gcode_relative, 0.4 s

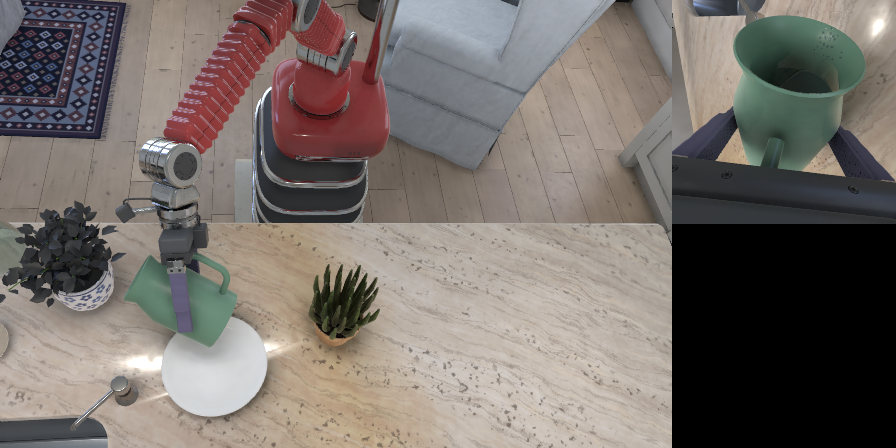R 745 -306 1042, 59 8 -80, -81 5 -59, 109. Camera 1164 -205 2032, -51 16 -85, 8 99 13

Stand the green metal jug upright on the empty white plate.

G91 G1 X3.6 Y9.4 Z11.9 A-8.4 B0.5 C4.2 S99.6
